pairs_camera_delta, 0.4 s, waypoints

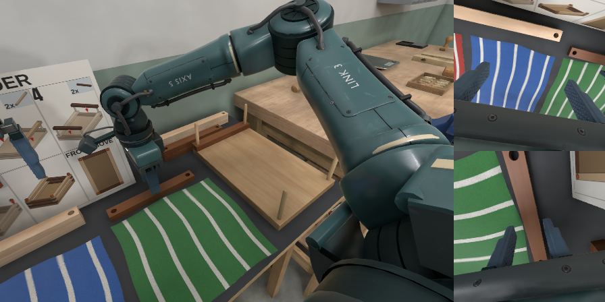R -176 71 514, 1 79 61, -61 -48 63, 40. L -337 52 312, 0 79 61, 78 -39 50, 110. Base. Head -39 38. Camera 424, 0 -79 -61

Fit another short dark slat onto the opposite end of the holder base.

R: position x=+1 y=+29 z=+23 rotation rx=+0.0 ry=-0.1 rz=+0.1 | L: position x=+0 y=+0 z=+0
